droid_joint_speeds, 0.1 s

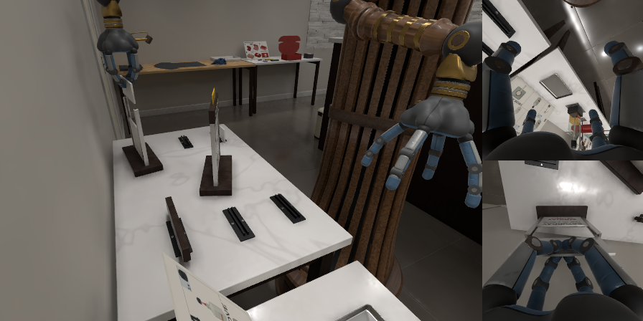R joints 82 84 -113 79 89 -66 -30, 562 -723 326, 0 2 -100, 89 46 1, 5, tips 0 -13 177, 11 -2 177, -2 12 177, -12 1 177. L joints -93 57 142 131 -18 -77 -75, 389 207 209, 25 -3 -97, -94 22 -25, 195, tips 0 110 179, 110 0 179, 0 -110 179, -110 0 179. Torso joints 666. Base. Camera 1022 234 519, -67 -58 -47, -65 76 0

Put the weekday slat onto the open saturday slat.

[-0.01, -0.08, 0.04, -0.12, 0.09, -0.03, -0.07, 1.00, -0.010, 0.000, -0.001, 0.000, 0.000, 0.000, 0.000, 0.000, 0.000, 0.000, 0.000, 0.000, 0.00, 0.00, 0.00, 0.00, 0.00, 0.00, 0.00, 0.00, 0.000, 0.000, 0.000, 0.000, 0.000, 0.000, 0.000, 0.000, 0.000, 0.000, 0.000, 0.000, 0.000, 0.000, 0.000, 0.00]
